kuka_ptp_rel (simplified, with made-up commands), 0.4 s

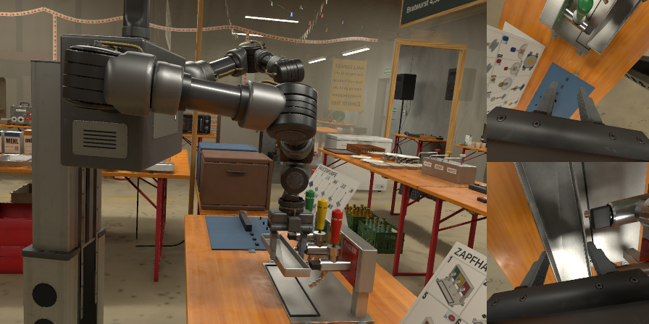R joints 85 -13 -114 78 -67 1 -102, 453 66 890, 0 -1 -100, 97 24 0, 65. L joints 126 51 -126 123 -72 14 -80, 437 360 1101, 0 0 -100, -84 -54 0, 35. Torso joints 825. Base. Camera 409 -988 1287, -8 99 -15, 99 9 7

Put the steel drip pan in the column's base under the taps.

R: PTP_REL {A1 -6.47, A2 -2.01, A3 -4.92, A4 -8.95, A5 4.70, A6 -1.37, A7 -4.91}
R: GRIP(55.5)
L: PTP_REL {A1 0.03, A2 0.05, A3 0.00, A4 0.09, A5 -0.01, A6 -0.03, A7 0.03}
